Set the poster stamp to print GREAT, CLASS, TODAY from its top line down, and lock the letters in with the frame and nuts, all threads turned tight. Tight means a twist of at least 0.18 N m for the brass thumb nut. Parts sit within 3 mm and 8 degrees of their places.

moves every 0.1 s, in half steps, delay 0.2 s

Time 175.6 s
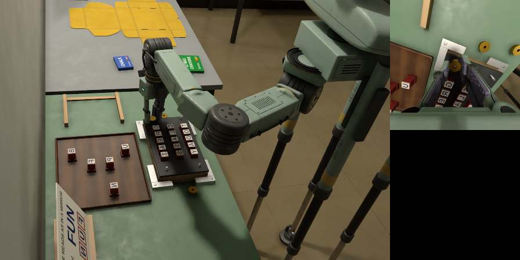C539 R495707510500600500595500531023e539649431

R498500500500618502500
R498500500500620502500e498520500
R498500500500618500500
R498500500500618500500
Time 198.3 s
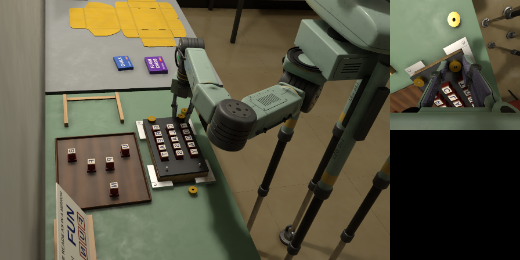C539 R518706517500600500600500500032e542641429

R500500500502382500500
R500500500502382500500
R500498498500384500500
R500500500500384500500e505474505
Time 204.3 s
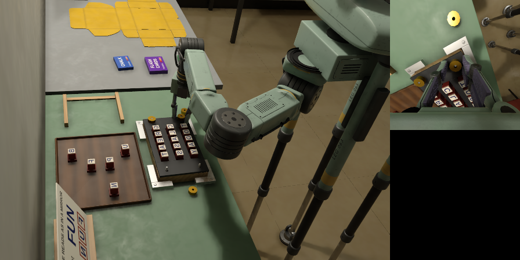C539 R518707517500600500600500500032e541648429

R500500500500380500500
R500500500500384500500
R500500500502384500500
R500500498500380500500
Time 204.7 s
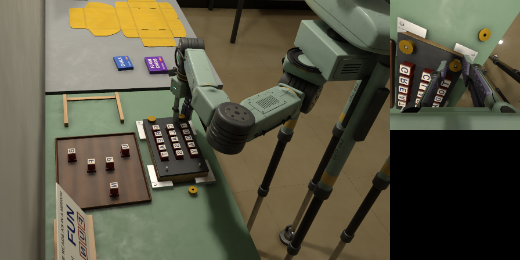C539 R518707516500600500564500577032e542643429

R502500500500382500500e504478501
R502500500500382500500
R500500500502384500500
R500498500500382500500
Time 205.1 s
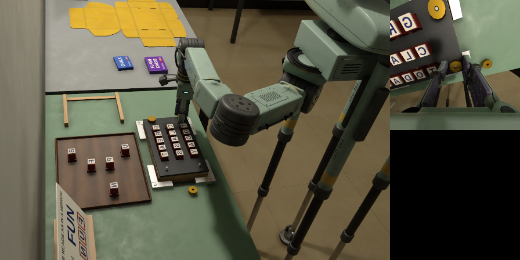C539 R519707517500600500471500596032e543638430

R502500500500386500500
R500500500500386500500e505474505
R500500500500402500500
R500500502502424500500
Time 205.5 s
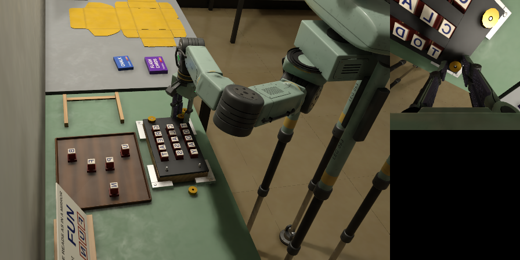C539 R519707516500600500413500549032e544631431

R500500500500458500500
hold
hold
hold
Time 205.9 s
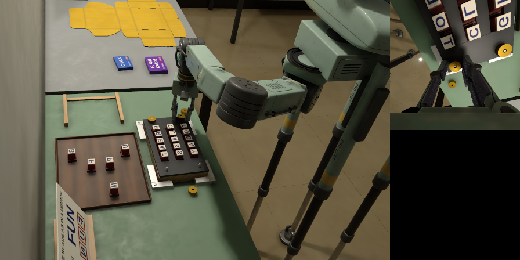C539 R519707516500600500400500504032e545628432

R500500500500530500486
R500498500500562500500
R500500500500588500500
R500500500500606500500e494536490
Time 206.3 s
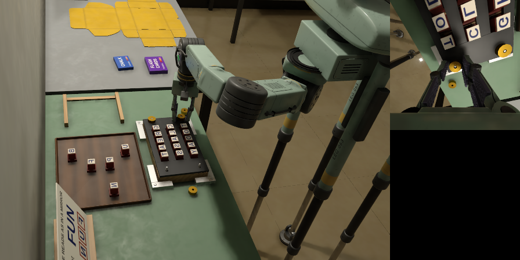C539 R519707516500600500404500527027e544630431

R500500500500616500500
R500500500500616500500
R500500500500618500494
R500500500500616500500
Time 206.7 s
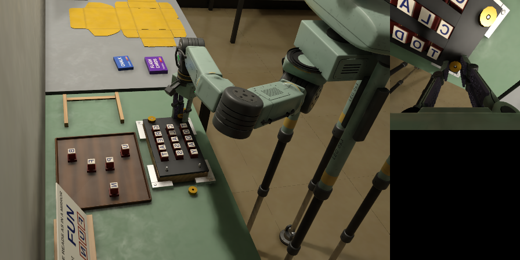C539 R519707516500600500445500584023e543637430

R500500500500618500500e495532497
R500500500500616500500
R500500500498618500500
R500500500498618500500
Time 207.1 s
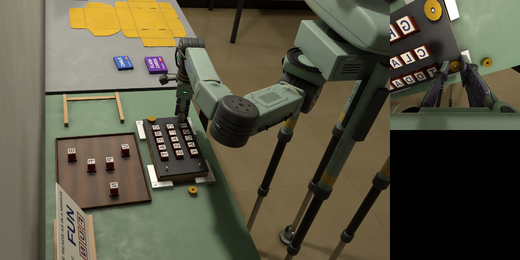C539 R518707516500600500539500592023e542643429

R500502500498616500500e494526501
R500502500500620500500
R500502500500620500500
R500502500498616500500
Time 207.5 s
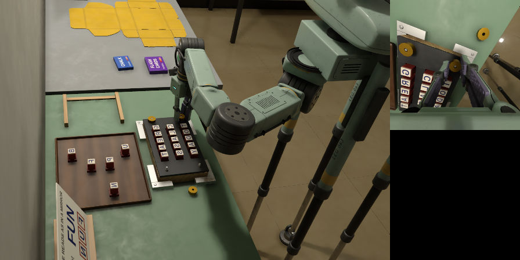C539 R518707517500600500596500528023e541648429

R500502500498618500500
R500502500500616500500e498522500
R500502500500618500500
R500502500500616500500
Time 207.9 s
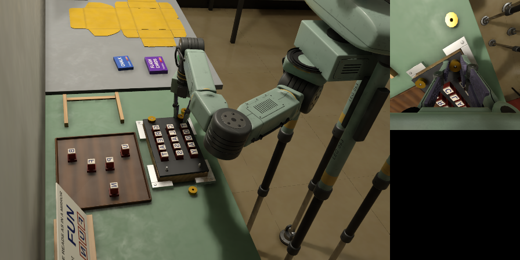C539 R519707517500600500583500444023e540652429

R500502500500616500500
R500502500500616500500e498524500
R500502500500618500500
R500502500500618500500
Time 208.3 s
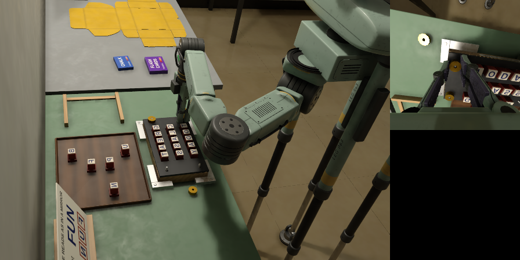C539 R519707517500600500511500401023e540656429

R500502500500620500500
R500502500500614500500
R500502500500598502500
R500502500500570502510e500512502
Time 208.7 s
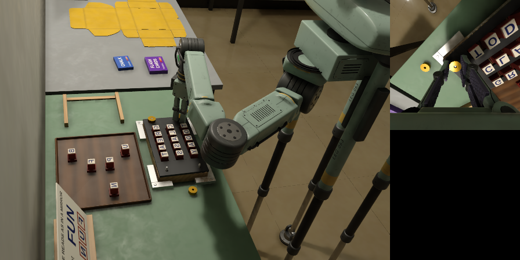C539 R519707517500600500430500429023e540659430

R500502500500514500509
R500500500500456500500
R500500500500414500500
R500500500500394500500
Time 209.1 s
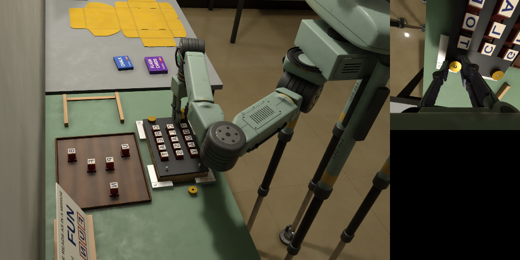C539 R519707517500600500421500438032e540660430

R498500500500386500500
R498500501500382500500
R500500500500382500500e500490502
R500500500500382500500
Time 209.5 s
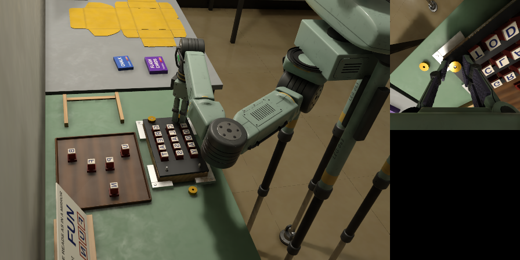C539 R519707517500600500481500402032e540656430

R500500500502382500500
R500498500502384500500
R500500500500382500500
R500500500500384500500
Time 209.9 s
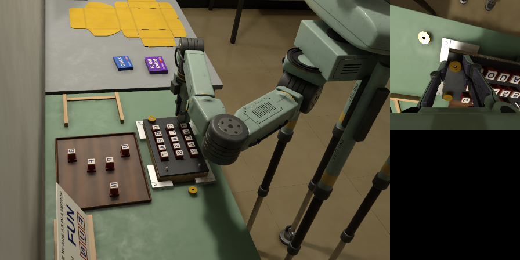C539 R519707517500600500564500423032e540653429

R498500500500382500500
R500500498500384500500e505484497
R500500498500382500500
R500500500500382500500
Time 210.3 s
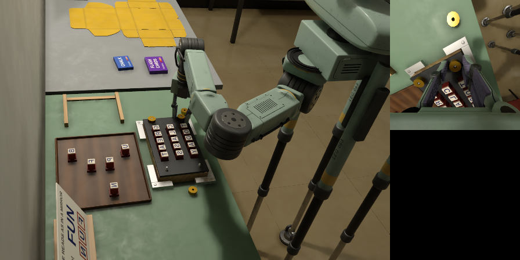C539 R518707517500600500600500499032e541649429

R500500500502382500500e504484501
R500500500500382500500
R500500500500384500500
R500500500500384500500
